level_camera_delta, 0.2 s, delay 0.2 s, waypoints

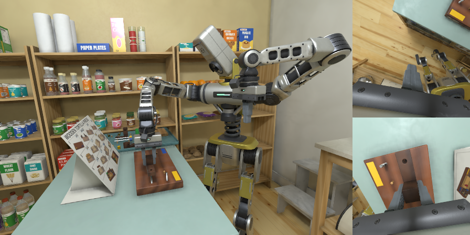R -130 338 731, -1 100 0, -97 -1 -25, 30. L 251 152 648, 0 100 0, -43 0 90, 0. Base. Camera 439, -1 20 98, 100 4 0

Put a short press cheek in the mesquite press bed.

R500511501500499500490 L500501501500501500500 B500500500
